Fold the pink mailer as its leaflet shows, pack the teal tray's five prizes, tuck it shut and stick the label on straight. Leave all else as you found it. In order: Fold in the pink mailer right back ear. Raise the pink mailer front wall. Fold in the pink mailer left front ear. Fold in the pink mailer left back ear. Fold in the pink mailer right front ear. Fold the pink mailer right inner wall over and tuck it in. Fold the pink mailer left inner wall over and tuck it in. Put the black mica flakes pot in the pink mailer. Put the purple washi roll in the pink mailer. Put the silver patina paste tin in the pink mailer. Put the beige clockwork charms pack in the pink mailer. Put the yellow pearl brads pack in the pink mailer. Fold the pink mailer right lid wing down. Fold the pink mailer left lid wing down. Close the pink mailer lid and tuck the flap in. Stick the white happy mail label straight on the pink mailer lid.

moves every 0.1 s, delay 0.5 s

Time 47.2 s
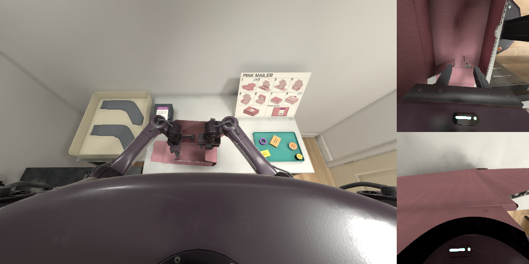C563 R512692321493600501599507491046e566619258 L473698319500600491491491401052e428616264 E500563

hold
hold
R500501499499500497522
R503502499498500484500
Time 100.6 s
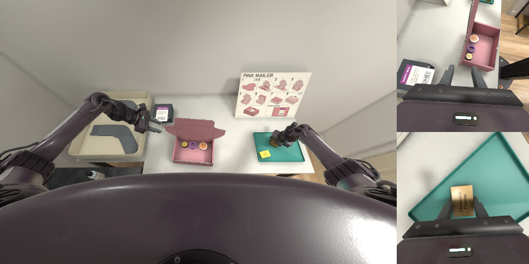C564 R625712337515597521581500441047e604600261 L451666340564577506511499401042e390591266 E500563

R442485484502493499500e507496485
R437489484502492500500e502501489
R435490484502492500500e498504492
R436489483501492499500e495506495
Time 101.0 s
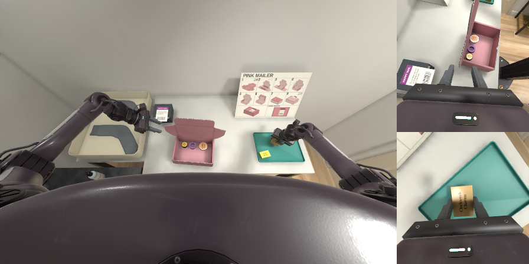C564 R619701336518595525582500443047e612596250 L451665340564577506511499401042e390591266 E500563

R436489482501492499500e492509498
R436490483502492499500e490512500
R436490484502492500500e487514503
R436490485501493500500e484515506
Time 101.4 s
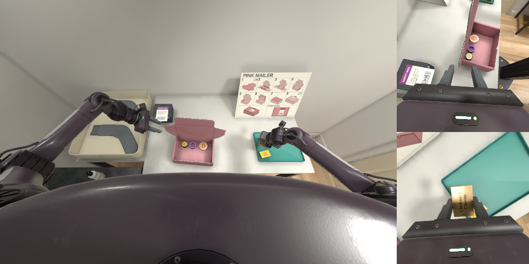C564 R593695329516594530588501453047e614595244 L452666340564577506511499401042e390591267 E500563

R437492487500493500500
R436495489500493500500
R436498491499493500500
R436499493498494500500
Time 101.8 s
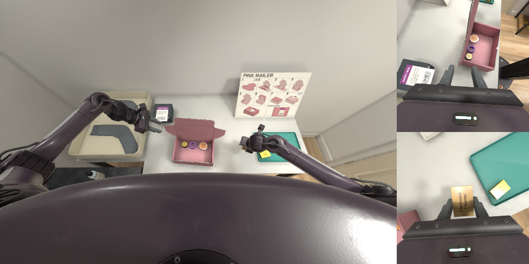C563 R565690323513593534593500464047e610599244 L452665340564577506511499401042e390591267 E500563

R436499494498494501500
R436499494498494501500e459516520
R437499494498494501500e456514520
R438500495497494501500e453511517
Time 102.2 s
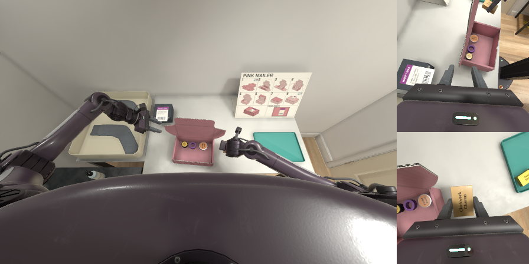C563 R537688318510593534596500474047e600608249 L452666340564577506511499401042e390591267 E500563

R442503494497494501500
R449508494498495501500
R466520497498497501500
R483532499498498501500
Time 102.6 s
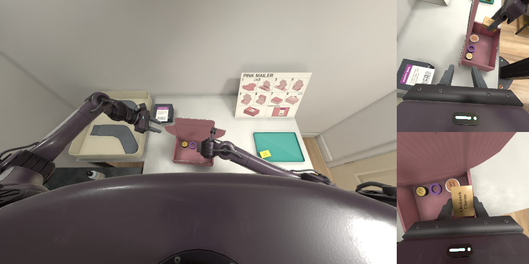C563 R509688316506595532598499482047e582615257 L452666340564577506511499401042e391591267 E500563

R495541500498499501500
R501543500498500501500
R502532500
R502518499500500501514
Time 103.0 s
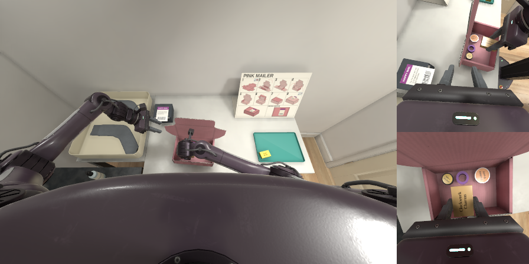C563 R487693315504596528599499489047e565617263 L452666340564577506511499401042e391591267 E500563

R501507499500500500507
R502502499500500500500
hold
hold
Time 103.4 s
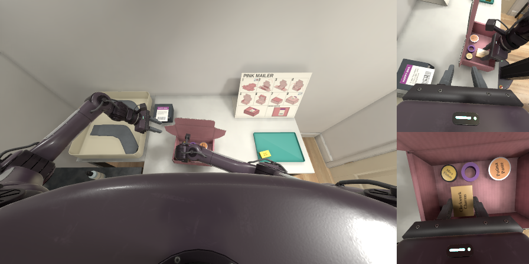C564 R485710315503597526600500490047e556617265 L452666340564577506511499401042e391591266 E500563

hold
hold
hold
hold
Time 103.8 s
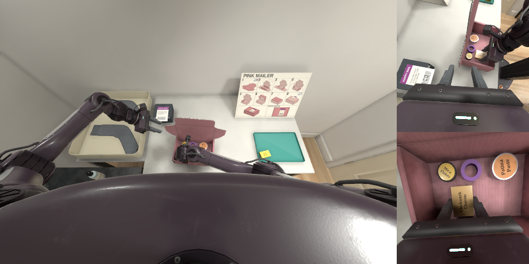C563 R486712316503597526599500490055e556617265 L452666340564577506511499401042e391591267 E500563

hold
R502499498
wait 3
R501477494503500500500
R501455488505500500500e526500499
R507451486506501499500
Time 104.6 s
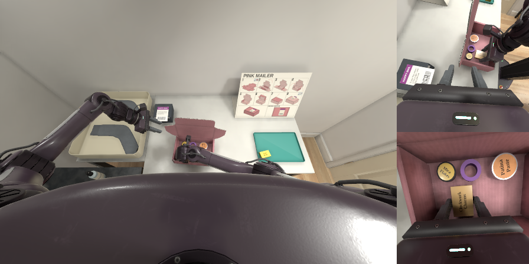C564 R486712315503597526600500490054e556617265 L452666340564577506511499401042e391591267 E500563

R516458490505504499500
R534473495503508499500
R552486501502511499500
R563494504502513500500
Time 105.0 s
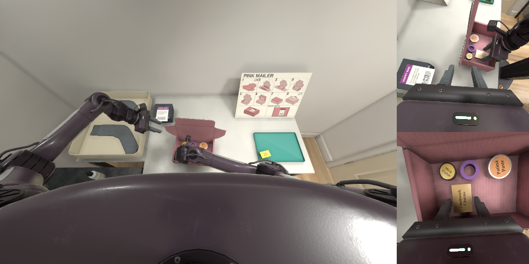C564 R486703312503596529600500490054e562617264 L452666340564577506511499401042e391591266 E500563

R567497505502515500500
R567498505501515499500
R566498505501514499500e533489477
R566498504501515499500e530488476
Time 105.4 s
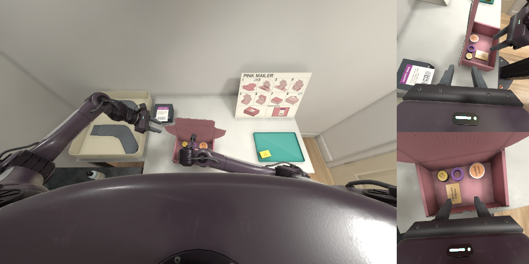C563 R499690310507594534598500480054e577616261 L452666340564577506511499401042e391591267 E500563

R566499504501516500500e524490473
R566502504500518501500e516493469
R565505503499520501500e507498469
R564509502498523502500e497502471
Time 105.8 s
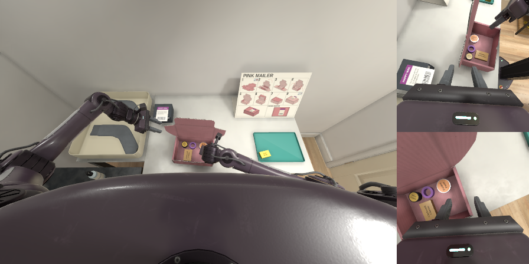C563 R524689312514593533592500462054e590613253 L452666340564577506511499401042e390591267 E500563

R563511501498525503500e489507474
R563512501498527503500e484510480
R563512501498527503500e480512488
R563512501498527503500e480512498
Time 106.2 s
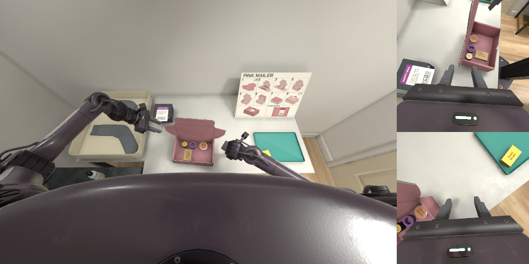C563 R556690314522594528577501436054e602608237 L452665340564577506511499401042e390591267 E500563

R559511500497526503500e482510507
R535507500498516502500e490506508
R512501500e497502504
R501499499
